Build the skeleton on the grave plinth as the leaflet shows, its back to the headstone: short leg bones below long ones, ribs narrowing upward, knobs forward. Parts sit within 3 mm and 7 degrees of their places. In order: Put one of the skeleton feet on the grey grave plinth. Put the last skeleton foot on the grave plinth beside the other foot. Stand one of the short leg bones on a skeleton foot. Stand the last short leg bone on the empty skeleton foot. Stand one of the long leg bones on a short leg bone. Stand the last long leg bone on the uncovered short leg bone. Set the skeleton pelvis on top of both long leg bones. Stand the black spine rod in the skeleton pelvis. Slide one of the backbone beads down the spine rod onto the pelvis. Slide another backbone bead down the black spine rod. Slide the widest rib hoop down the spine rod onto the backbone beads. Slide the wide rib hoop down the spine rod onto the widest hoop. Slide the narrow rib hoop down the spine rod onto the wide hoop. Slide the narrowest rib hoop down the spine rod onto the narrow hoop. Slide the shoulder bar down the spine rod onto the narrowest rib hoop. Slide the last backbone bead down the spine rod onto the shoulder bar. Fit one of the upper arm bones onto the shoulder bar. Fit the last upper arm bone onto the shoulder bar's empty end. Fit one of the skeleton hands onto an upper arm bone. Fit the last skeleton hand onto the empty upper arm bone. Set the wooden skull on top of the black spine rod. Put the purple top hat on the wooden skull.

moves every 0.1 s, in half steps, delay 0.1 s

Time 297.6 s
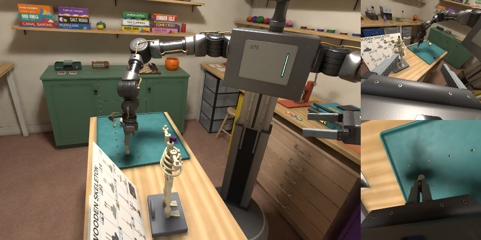C526 R444659486489599496468501595007e454550536 L594564386420528554556500583110e704539392

R499520503
R499522503
R498514501
R500506500
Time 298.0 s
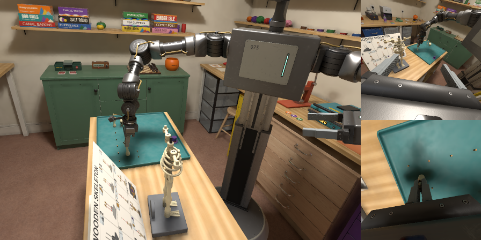C526 R444662486489599496468501595007e455552535 L594564386420528554556500583110e704539392

R500502500
hold
hold
hold
R500500500
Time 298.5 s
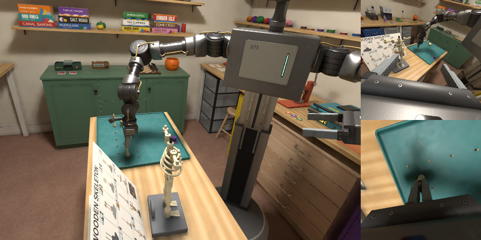C526 R444663486489599496468501595007e455552535 L594564386420528554556500583110e704539392

R500504500
R500506500
R500508500
R500508500
R501508502
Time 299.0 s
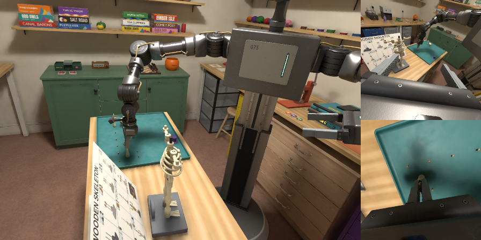C526 R443664486489599496468501595007e455553535 L594564386420528554556500583110e704539392

R500500500
hold
hold
hold
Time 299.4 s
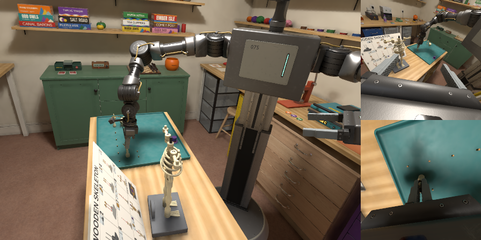C526 R443664486489599496468501595007e455553535 L594564386420528554556500583110e704539392

hold
hold
R501500502502500499510
R501500502502500499508
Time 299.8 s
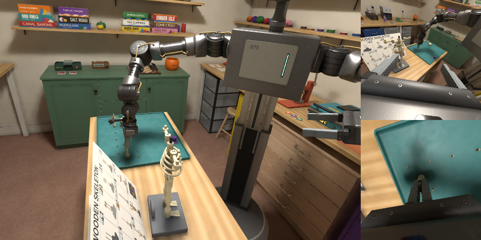C526 R443664486489599496468501595007e455553534 L594564386420528554556500583110e704539392

hold
hold
R502492499500500500507
R502476499
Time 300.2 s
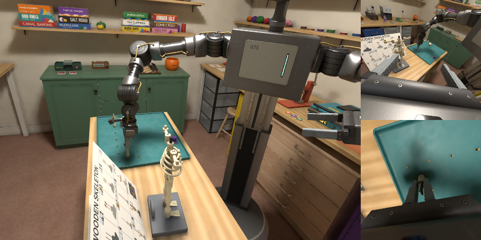C526 R443664486489599497468500595015e455553534 L594564386420528554556500583110e704539392

R500454500
R500434500499500503500
R501432502
R505454502497500508500
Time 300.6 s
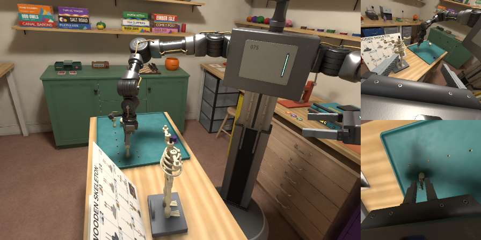C526 R444656486489599496468500595022e454549538 L594564386420528554556500583110e704539392

R504480500498500510500
R503506501
R502516499
R500514500500500500500
